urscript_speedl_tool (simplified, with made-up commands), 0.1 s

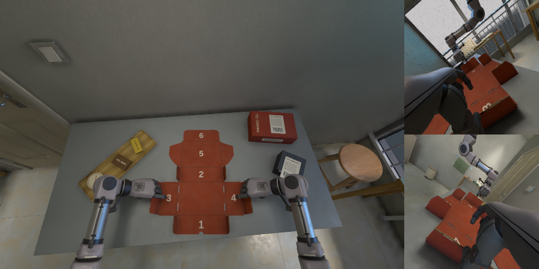R 192 819 113, -30 95 0, -95 -30 -1, 33, tips 16 15 112, 24 82 116, 5 43 74, -11 40 66, -27 38 59. L -200 819 112, 30 95 1, -95 30 -1, 34, tips 16 -14 112, 24 -82 115, 5 -44 74, -11 -40 66, -27 -38 59. Base. Head 0 63. Camera 905, 0 89 45, 100 0 0

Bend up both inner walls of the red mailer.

right: speedl(in_tool([0.002, 0.088, 0.058, -0.11, 0.02, 0.00]), a=5)
right: rq_move(168)
right: set_thumb([-0.013, -0.001, 0.004])
right: set_index([0.000, 0.000, 0.000])
right: set_middle([0.000, 0.000, 0.000])
right: set_ring([0.000, 0.000, 0.000])
right: set_little([0.000, 0.000, 0.000])
left: speedl(in_tool([0.007, -0.089, 0.058, 0.14, -0.01, -0.01]), a=5)
left: rq_move(168)
left: set_thumb([0.000, 0.000, 0.000])
left: set_index([0.000, 0.000, 0.000])
left: set_middle([0.000, 0.000, 0.000])
left: set_ring([0.000, 0.000, 0.000])
left: set_little([0.000, 0.000, 0.000])
set_base([0.000, 0.000, 0.00])
set_head([0.00, 0.00])
